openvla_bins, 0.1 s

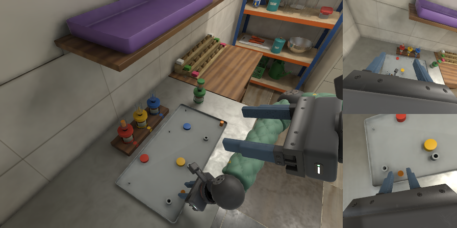R 49 277 655, -49 33 81, 54 -62 57, 35. L 118 23 305, -72 -4 69, 57 -61 55, 75. Base. Camera 725, -1 -69 -73

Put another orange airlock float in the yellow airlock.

128 132 132 128 128 128 81 128 128 128 128 128 128 175 128 128 128
